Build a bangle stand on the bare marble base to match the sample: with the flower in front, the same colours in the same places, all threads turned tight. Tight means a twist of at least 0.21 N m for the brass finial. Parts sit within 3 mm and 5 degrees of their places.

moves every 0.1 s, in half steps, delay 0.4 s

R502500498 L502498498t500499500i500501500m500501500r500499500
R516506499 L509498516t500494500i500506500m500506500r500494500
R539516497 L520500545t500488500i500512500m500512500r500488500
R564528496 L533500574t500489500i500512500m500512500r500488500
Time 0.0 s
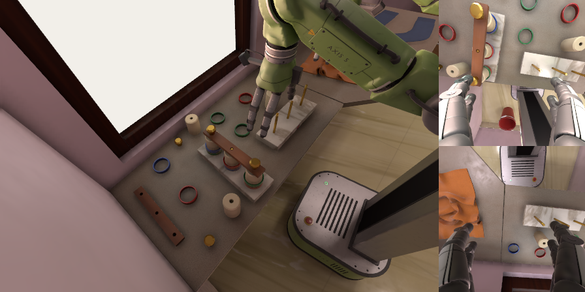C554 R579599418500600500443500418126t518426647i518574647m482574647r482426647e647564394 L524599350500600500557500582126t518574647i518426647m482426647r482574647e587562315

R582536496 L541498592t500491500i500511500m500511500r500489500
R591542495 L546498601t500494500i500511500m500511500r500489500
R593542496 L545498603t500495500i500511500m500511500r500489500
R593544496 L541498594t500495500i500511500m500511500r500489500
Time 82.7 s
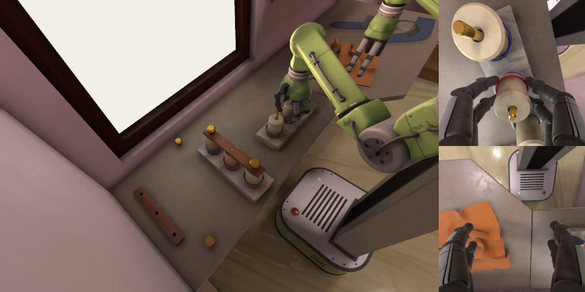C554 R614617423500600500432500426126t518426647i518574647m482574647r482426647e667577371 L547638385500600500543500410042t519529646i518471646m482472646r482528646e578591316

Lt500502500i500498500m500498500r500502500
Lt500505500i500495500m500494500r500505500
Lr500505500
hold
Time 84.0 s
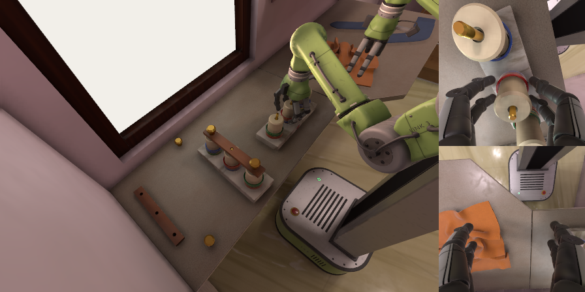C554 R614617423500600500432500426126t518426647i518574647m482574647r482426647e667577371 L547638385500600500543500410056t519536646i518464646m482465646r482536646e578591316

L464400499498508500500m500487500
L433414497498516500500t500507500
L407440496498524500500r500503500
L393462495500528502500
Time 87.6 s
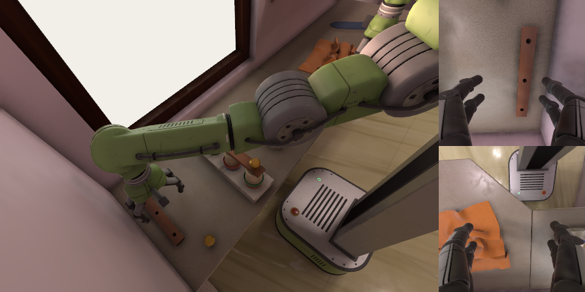C554 R614617423500600500432500426126t518426647i518574647m482574647r482426647e667577371 L447637308500600500431500428101t518559646i518442646m482442646r482559646e523565317

L504526501
L502506500
hold
Lt500495500i500503500m500503500r500497500
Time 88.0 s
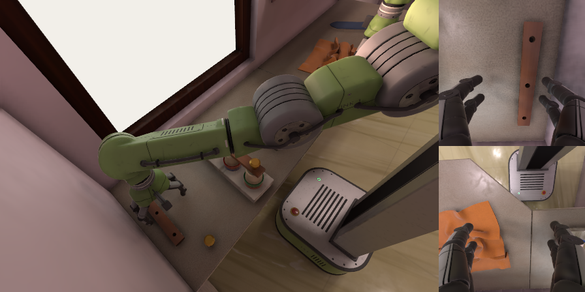C554 R614617423500600500432500426126t518426647i518574647m482574647r482426647e667577371 L447645308501600500430500428101t518559646i518442646m482442646r482559646e522567317

Lt500489500i500509500m500509500r500491500
Lt500487500i500513500m500513500r500487500
Li500513500m500513500r500487500
Lt500495500i500511500m500511500r500488500
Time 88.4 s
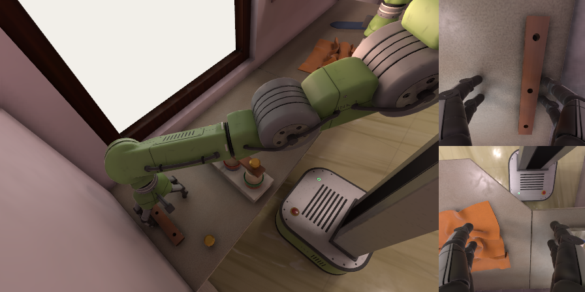C554 R614617423500600500432500426126t518426647i518574647m482574647r482426647e667577371 L447648308500600500430500428101t518559646i518442646m482442646r482559646e521568317

Lt500497500i500505500m500505500r500495500
Lt500496500i500504500m500504500r500495500
Lt500504500i500501500m500501500r500498500
Lt500488499i500524496m500524496r500475496
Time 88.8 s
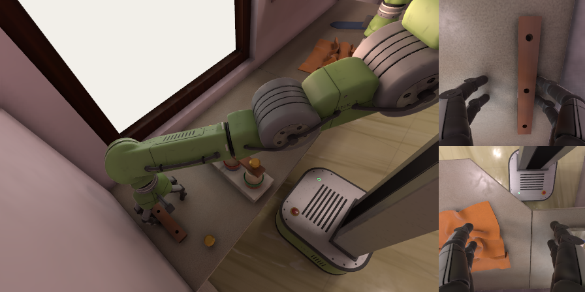C554 R614617423500600500432500426126t518426647i518574647m482574647r482426647e667577371 L447648308500600500430500428077t518546646i518453646m482453646r482548646e521568317

Lt500473495i500542488m500542488r500458488
Lt500467492i500544484m500544484r500456484
Lt500506501i500483503m500483503r500517503
Lt500515503i500471506m500476504r500523504
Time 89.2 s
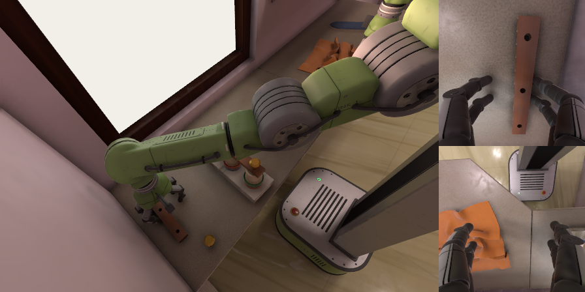C554 R614617423500600500432500426126t518426647i518574647m482574647r482426647e667577371 L447648308500600500430500428068t518543646i518459646m482459646r482541646e522568317

Lt500518502i500466505m500473503r500526503
Lt500507501i500485501m500486501r500513501
Lt500501500i500498500m500498500r500501500
Lt500497500i500504500m500504500r500496500
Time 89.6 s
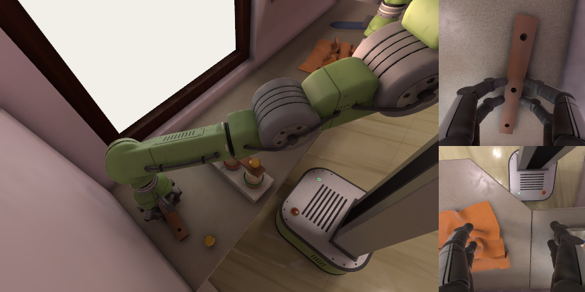C554 R614617423500600500432500426126t518426647i518574647m482574647r482426647e667577371 L447648308500600500430500428025t518527644i518485641m482480643r482521643e521568317

Li500504500
hold
hold
Lt500497500i500503500m500503500r500497500
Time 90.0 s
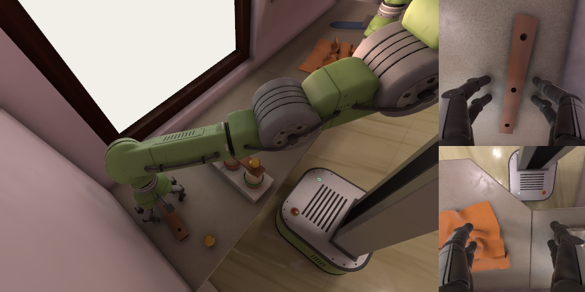C554 R614617423500600500432500426126t518426647i518574647m482574647r482426647e667577371 L447648308500600500430500428069t518542647i518456647m482456647r482543647e521568317

Lt500492500i500508500m500508500r500492500
Lt500488500i500512500m500512500r500488500
Lt500488500i500512500m500512500r500488500
Lt500488500i500512500m500512500r500488500
Lt500498500i500502500m500502500r500498500
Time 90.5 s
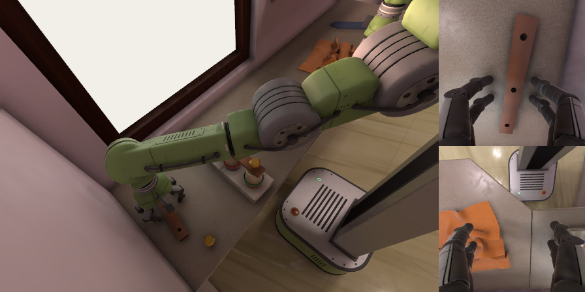C554 R614617423500600500432500426126t518426647i518574647m482574647r482426647e667577371 L447648308500600500430500428061t518538647i518461647m482461647r482539647e521568317

Lt500489497i500515496m500515496r500485496
Lt500477490i500532486m500532486r500468486
Lt500466483i500545474m500545474r500455474
Lm500542476
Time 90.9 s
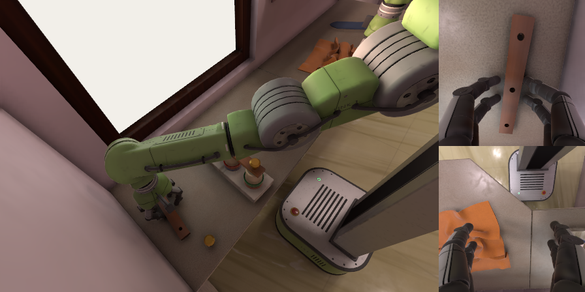C554 R614617423500600500432500426126t518426647i518574647m482574647r482426647e667577371 L447648308500600500430500428033t518524647i518475647m482474647r482526647e521568317

Lt500471486i500539479m500539479r500462479
Lt500474487i500537480m500536481r500464481
Lt500475488i500535482m500535482r500466482
Lt500476489i500534483m500533484r500467484
Lt500477489i500533484r500468484
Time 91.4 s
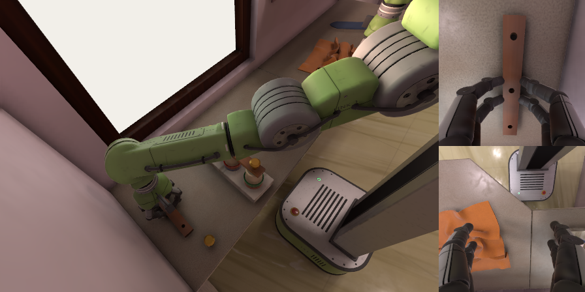C554 R614617423500600500432500426126t518426647i518574647m482574647r482426647e667577371 L447648308500600500430500428023t519519645i518480645m482480645r482519645e521568317

Lt500477490i500532484m500532485r500469485
Lm500531485
hold
L504496501
Lt500478490i500531485m500531486r500470485
Lr500470486
Lm500530486
hold
L507482505
L514456513500502502500
L527436528500508502500
L546428548500522500500
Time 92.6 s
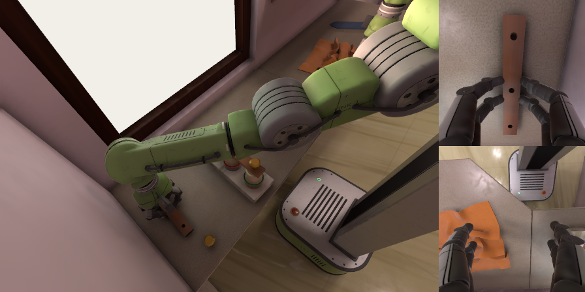C554 R614617423500600500432500426126t518426647i518574647m482574647r482426647e667577371 L447648308500600500430500428023t519520645i518480645m482480645r482519645e522568317

L559428562500530498500
L564430570500534498500
L564432570500536498500
L564432570500536498500
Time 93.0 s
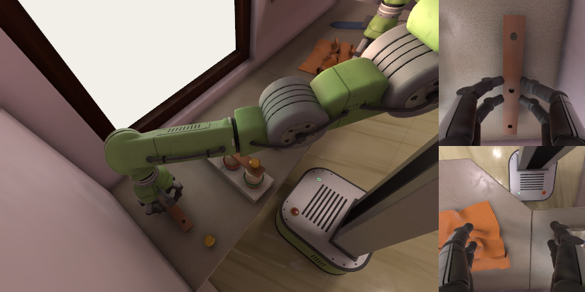C554 R614617423500600500432500426126t518426647i518574647m482574647r482426647e667577371 L449641311499600500429499430023t519520645i518480645m482480645r482519645e526569319

L564434570501534496500
L564434570501534496500
L565442572500534498500
L571454577500536498500e546492513
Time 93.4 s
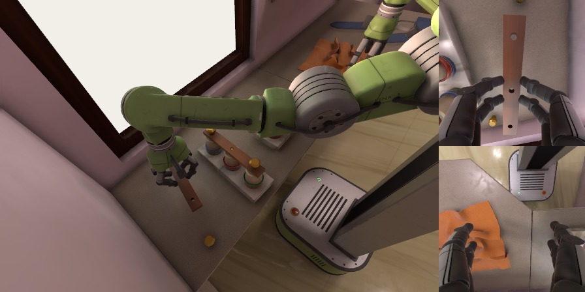C554 R614617423500600500432500426126t518426647i518574647m482574647r482426647e667577371 L462627324498600500414498448023t519520645i518480645m482480645r482519645e540568324

L576470580501536496500e545504511
L577482584501534496500e543512510
L577494584500534498500e542512506
L575502584500538498500
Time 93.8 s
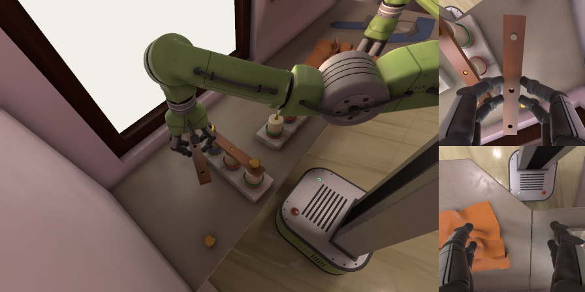C554 R614617423500600500432500426126t518426647i518574647m482574647r482426647e667577371 L474614338498600500405498470023t519520645i518480645m482480645r482519645e551564327

L577506584500540498500
L576510582500538498500
L578510580500538498500
L581512575503540496500
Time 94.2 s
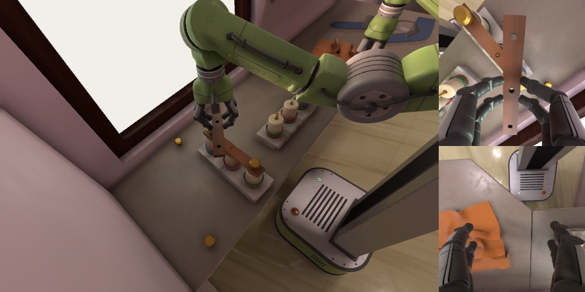C554 R614618423500600500432500426126t518426647i518574647m482574647r482426647e667577371 L490609355499600500400499494023t519520645i518480645m482480645r482519645e560566329

L589510566502540498500
L600510554502540498500
L608510543500540498500
L609510536500538498500
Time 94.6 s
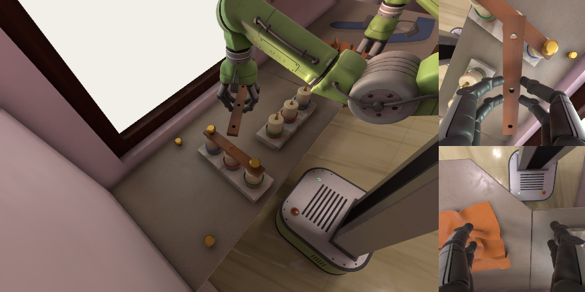C554 R614617423500600500432500426126t518426647i518574647m482574647r482426647e667577371 L506611372499600499402499522023t519520645i518480645m482480645r482519645e567568329

L600508532500536498500
L584506527500530498500
L560506518500522498500
L529504508
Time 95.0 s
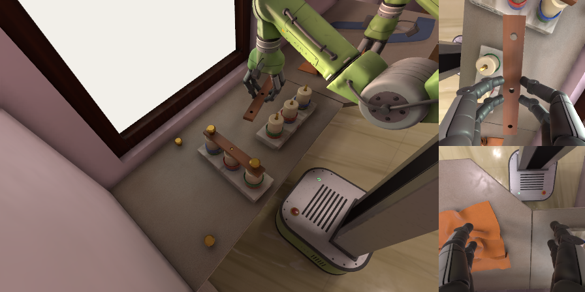C554 R614617423500600500432500426126t518426647i518574647m482574647r482426647e667577371 L525613383499600500413499549023t519520645i518480645m482480645r482519645e573569326

hold
hold
L500500500500500498500
hold
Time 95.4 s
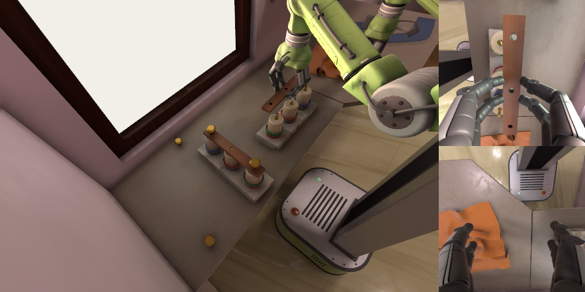C554 R614617423500600500432500426126t518426647i518574647m482574647r482426647e667577371 L543614389499600500425499566023t519520645i518480645m482480645r482519645e576570322

L500498500
L505500493
L516504481500498500500
L523508478
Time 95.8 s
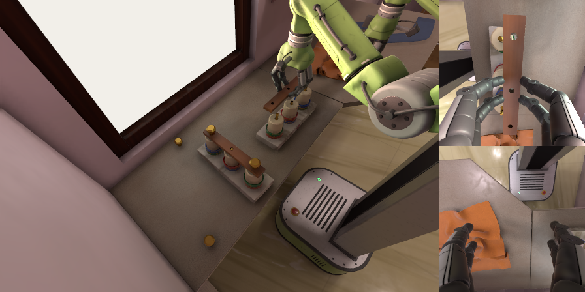C554 R614617423500600500432500426126t518426647i518574647m482574647r482426647e667577371 L544615389500600500426500567023t519520645i518480645m482480645r482519645e576570321

L518510483
L510512490
L505516495
L502518498
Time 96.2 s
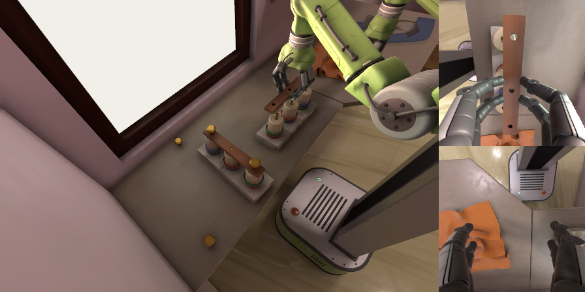C554 R614617423500600500432500426126t518426647i518574647m482574647r482426647e667577371 L545615387500600500425500567023t519520645i518480645m482480645r482519645e577570320

L500518500
L500518500
L500516500
L500516500
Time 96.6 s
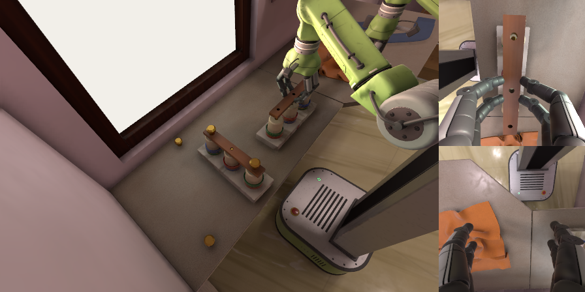C554 R614617423500600500432500426126t518426647i518574647m482574647r482426647e667577371 L548618385500600500425500566023t519520645i518480645m482480645r482519645e578572316

L500516500
L500514500
hold
hold
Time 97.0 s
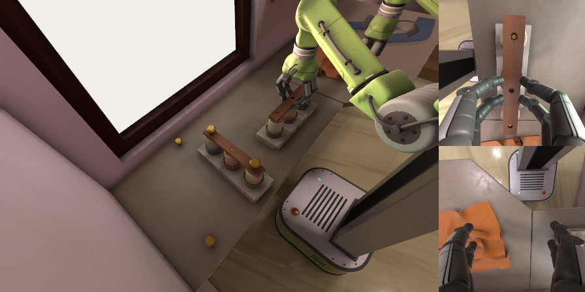C554 R614617423500600500432500426126t518426647i518574647m482574647r482426647e667577371 L548621385500600500425500566023t519520645i518480645m482480645r482519645e578574316

L500500498
hold
Lt500489496i500517494m500516495r500484494
L500500500t500500501i500501500m500501500r500499500
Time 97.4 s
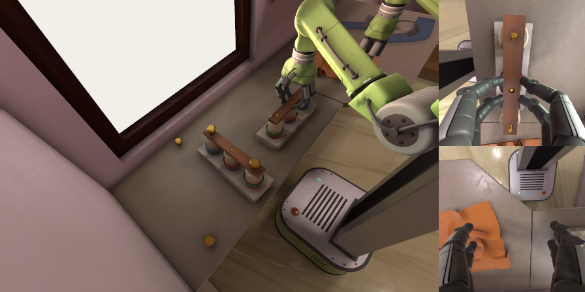C554 R614617423500600500432500426126t518426647i518574647m482574647r482426647e667577371 L548624385500600500425500566023t519520645i518480645m482480645r482519645e578575316

Lt500501500i500499500m500499500r500501500
Lt500501500i500499500m500499500r500501500
Lt500502499i500499500m500499500r500501500
Li500498500m500498500r500502500
Lt500503500i500497500m500497500r500503500
Lt500502500
Lt500503500i500497500m500498500r500503500
Lt500503501i500498501m500498501r500503501
L500482500t500497501i500503501m500503501r500497501
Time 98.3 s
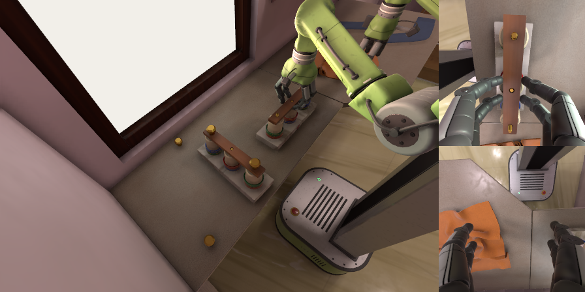C554 R614617423500600500432500426126t518426647i518574647m482574647r482426647e667577371 L548624385500600500425500566031t519523645i518476646m482476646r482523646e578575316

L498454500t500493501i500503501r500497501
L484432497500494500500t500496500i500504500m500505500r500496500
L459430490500486500500t500495500i500505500m500505500r500495500
Re500498500 L434446485500476500500i500505500m500505500r500495500e490482529
L418472482498466500500t500497499i500504499m500504499r500496499
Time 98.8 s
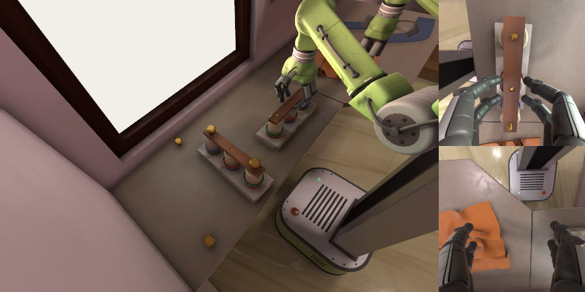C554 R614617423500600500432500426126t518426647i518574647m482574647r482426647e667577371 L547622385500600500425500566034t519525646i518475646m482475647r482525647e578574316

L406492482500458500500t500489496i500516494m500516494r500484494
L396502480500452500500t500498499i500504499m500504499r500496499
L390506477500448502500t500493498i500510497m500510497r500490497
L388510476498446502500t500506502i500493503m500493503r500507503
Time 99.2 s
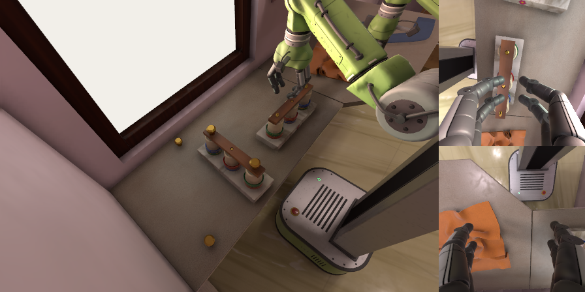C554 R614617423500600500432500426126t518426647i518574647m482574647r482426647e667577371 L538609383500600501417500556022t519519646i518480647m482480647r482519647e577569319

L388512476498444502500
L388512476500444502500
L388512476500446502500t500502501
L388514476500446502500
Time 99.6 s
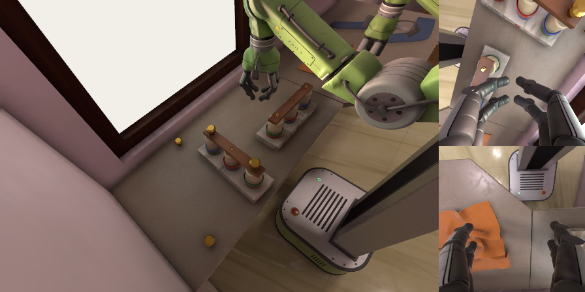C554 R614617423500600500432500426126t518426647i518574647m482574647r482426647e667577371 L516610379501600501403500525007t519512644i518489644m482489644r482510644e571570327

L388518476499446504500
L390524477499446504500
L392528477499446504500
Re500498500 L394532477501446504500e422494511
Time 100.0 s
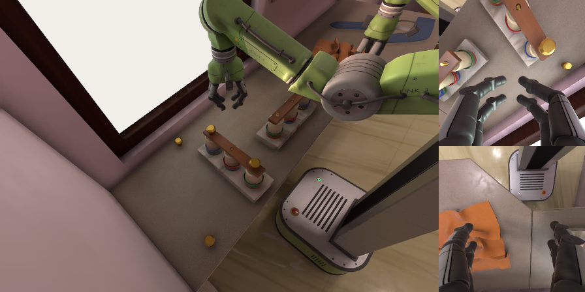C554 R614617423500600500432500426126t518426647i518574647m482574647r482426647e667577371 L493613374502600500401502486020t519518646i518482646m482483646r482517646e557571335

L396538480501448504500
L398542480501452504500
L418550484501464504500
L449558490501482504500
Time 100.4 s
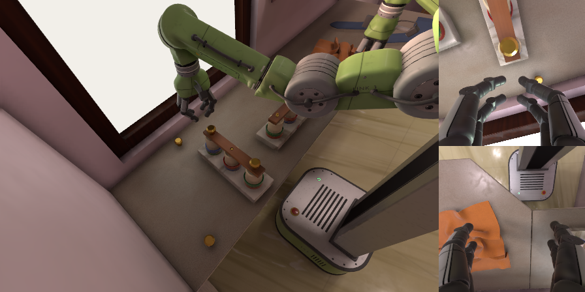C554 R614617423500600500432500426126t518426647i518574647m482574647r482426647e667577371 L470618369501600500414501450020t519518646i518482646m482482646r482517646e540572339

L478550496
L496526501
hold
hold
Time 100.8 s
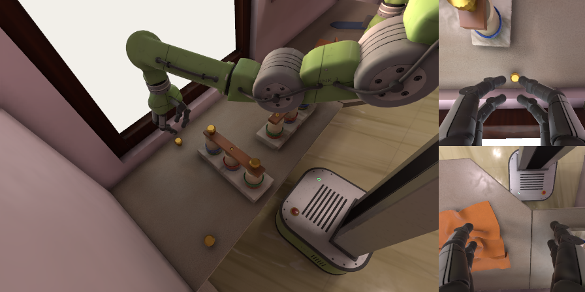C554 R614617423500600500432500426126t518426647i518574647m482574647r482426647e667577371 L451628365501600500432501427020t519518646i518482646m482482646r482517646e524569341

hold
hold
hold
L500500500
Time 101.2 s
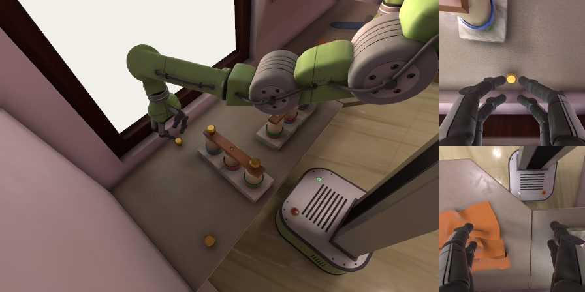C554 R614617423500600500432500426126t518426647i518574647m482574647r482426647e667577371 L449633365500600500433500426020t519518646i518482646m482482646r482517646e522571341

hold
L502500498500498500500
hold
L502498498500500500500
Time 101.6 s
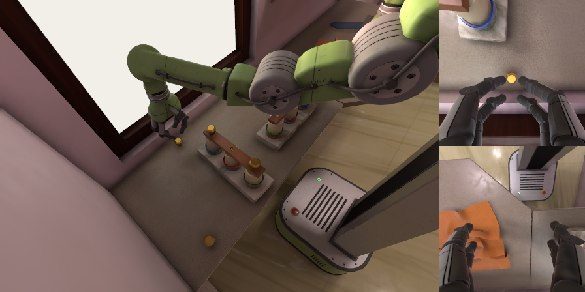C554 R614617423500600500432500426126t518426647i518574647m482574647r482426647e667577371 L449633365499600500433500426020t519518646i518482646m482482646r482517646e523571341

L502500500
L502516500
L504532501
L506542499
L504544499
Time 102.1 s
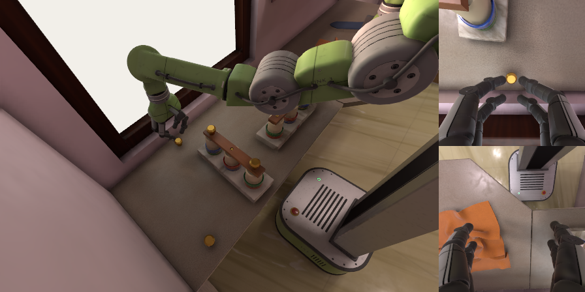C554 R614617423500600500432500426126t518426647i518574647m482574647r482426647e667577371 L449633365500600500433500426020t519518646i518482646m482482646r482517646e523571341

L504542499500500500500
L502532500t500498500i500502500m500502500r500498500
L502518500t500495500i500504500m500504500r500496500
L502506498
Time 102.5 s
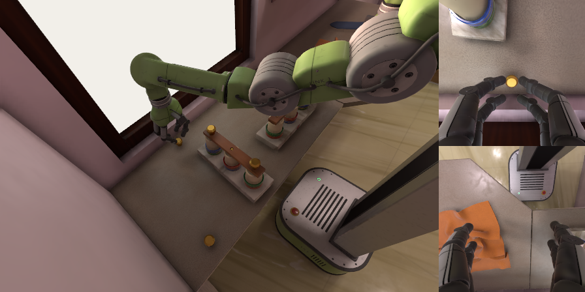C554 R614617423500600500432500426126t518426647i518574647m482574647r482426647e667577371 L449639365500600500433500426020t519518646i518482646m482482646r482517646e522572341

L502500498t500495500i500504500m500505500r500496500
Lt500495500i500504500m500505500r500496500
Li500504500r500496500
Lt500495500i500504500m500505500r500496500
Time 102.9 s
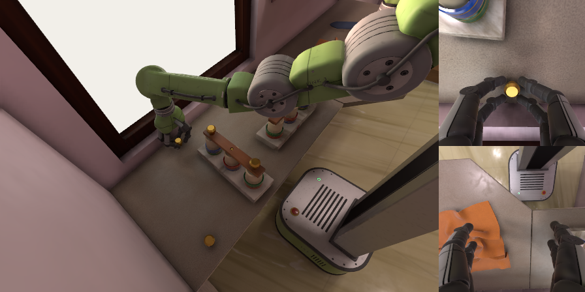C554 R614617423500600500432500426126t518426647i518574647m482574647r482426647e667577371 L449646365500600500433500426017t519516646i518483646m482484646r482516646e522573341

Lt500495500i500504500m500505500r500495500
Lt500495500i500505500m500505500r500495500
Lt500496500i500505500m500506500r500495500
Li500506500r500495500
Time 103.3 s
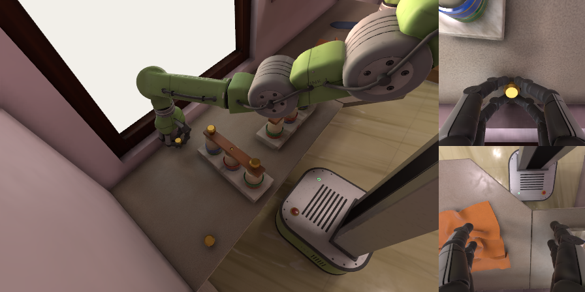C554 R614617423500600500432500426126t518426647i518574647m482574647r482426647e667577371 L449646365500600500433500426006t519510646i518488646m482489647r482512646e522573341

L502498498t500491496i500512495m500513494r500488495
Lt499477488i500530482m500531481r500470482
Lt499472483i500537474m500538473r500463474
Lt499466475i500545461m500545461r500455461
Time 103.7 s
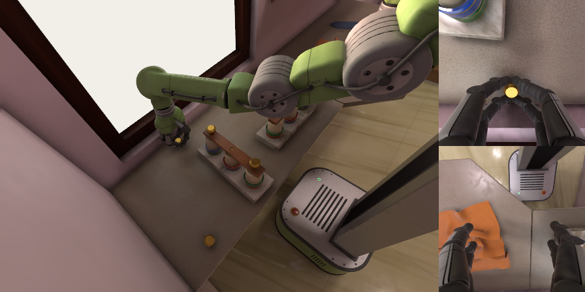C554 R614617423500600500432500426126t518426647i518574647m482574647r482426647e667577371 L449646365500600500433500426000t519507648i518491647m482492648r482508647e522573341

L508482502t499470479i500542467m500541467r500459467
L515456505t499470478i500542466m500541466r500458466
L535438511500494500500t499468476i500545462m500544462r500455462
L564434519500480500500
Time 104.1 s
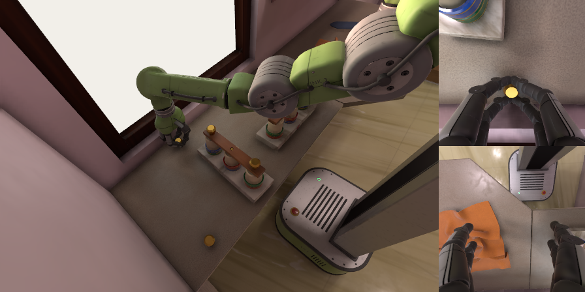C554 R614617423500600500432500426126t518426647i518574647m482574647r482426647e667577371 L449647365500600500433500426000t519503646i518493647m482495646r482505646e522573341

L584440527500468500500
L592444530500464498500t499469476
L594448531498462498500
L596456531498462498500
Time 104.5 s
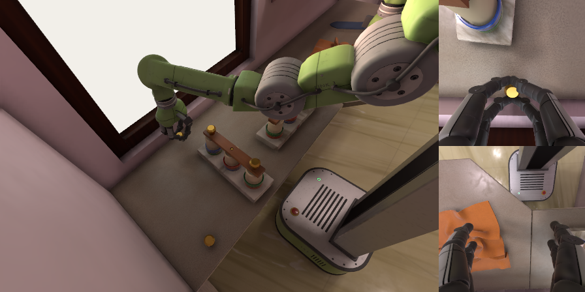C554 R614617423500600500432500426126t518426647i518574647m482574647r482426647e667577371 L454638367500600500435500424000t519502646i518493646m482496646r482505646e526574341

L598466531501462496500
L596476531501462496500
L594484531500462498500
L594488529500462498500
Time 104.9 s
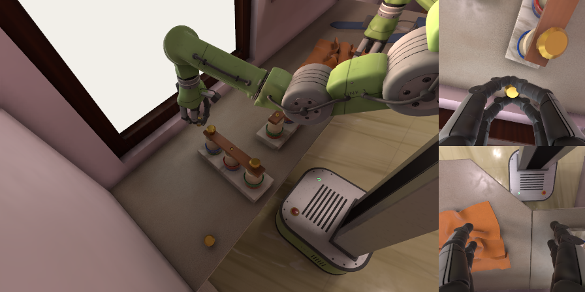C554 R614617423500600500432500426126t518426647i518574647m482574647r482426647e667577371 L473626372499600500457499410000t519502645i518493646m482496646r482505646e540578340

L594488529500460498500e549500487
L594486531498460498500e548490485
L592486530500462498500
L592488528500462498500
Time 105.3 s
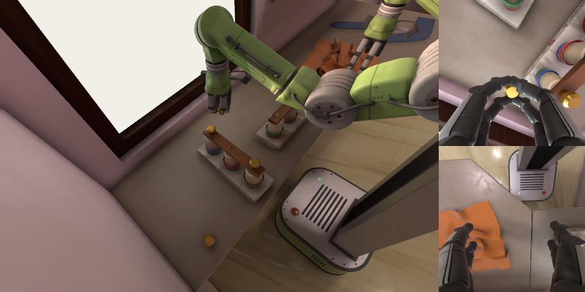C554 R614618423500600500432500426126t518426647i518574647m482574647r482426647e667577371 L492622379499600500482500402000t519502645i518493646m482496646r482505646e553581338

L594490529501462496500
L594488531501462496500
L592488530500462498500
L592488528500462498500
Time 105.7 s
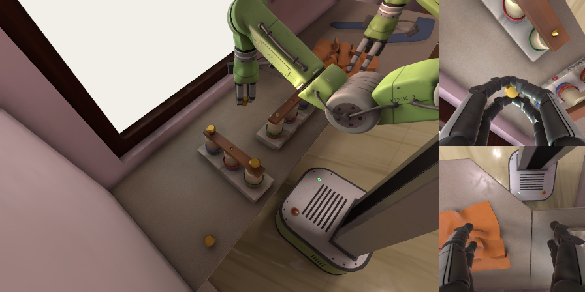C554 R614618423500600500432500426126t518426647i518574647m482574647r482426647e667576371 L511619385499600500510500400000t519502645i518493646m482496646r482505646e563581334

L592488528500462498500
L594486529500462498500
L594486531500462498500
L592486530500462498500
